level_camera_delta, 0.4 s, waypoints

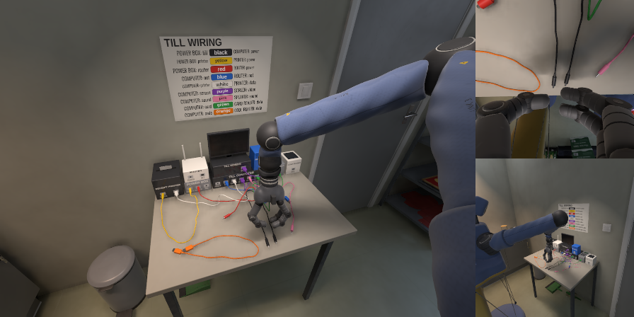R 116 605 479, 4 98 -22, 98 0 19, 16, tips 0 -20 159, 15 19 160, -15 19 160. Base. Head -17 32. Camera 1501, 0 54 84, 100 0 0

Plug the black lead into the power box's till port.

R495585503524505488501t500499500i500500500m500500500 B500500500
